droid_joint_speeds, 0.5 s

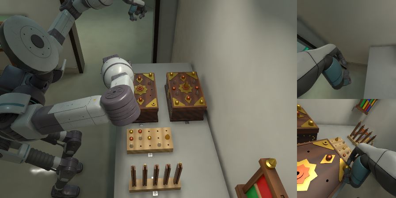R joints 149 13 -106 122 -83 105 -12, 545 36 144, 0 0 -100, 43 -90 0, 5, tips 24 39 133, 27 75 136, 9 56 79. L joints 151 83 -83 112 70 -103 60, 622 557 376, -1 0 -100, -77 -64 1, 10, tips 24 -37 133, 26 -79 135, 9 -54 93. Torso joints 290. Base. Camera 587 -807 1130, 6 66 -74, 100 -6 2

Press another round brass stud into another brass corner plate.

[-0.04, -0.01, -0.03, -0.01, -0.04, -0.02, 0.01, 1.00, 0.000, 0.002, -0.001, 0.001, -0.004, -0.002, 0.000, 0.000, 0.000, 0.00, -0.01, 0.00, -0.01, 0.00, 0.00, 0.00, 0.91, 0.000, 0.000, 0.000, 0.000, 0.000, 0.000, 0.000, 0.000, 0.000, -0.001, 0.000, 0.000, 0.000]
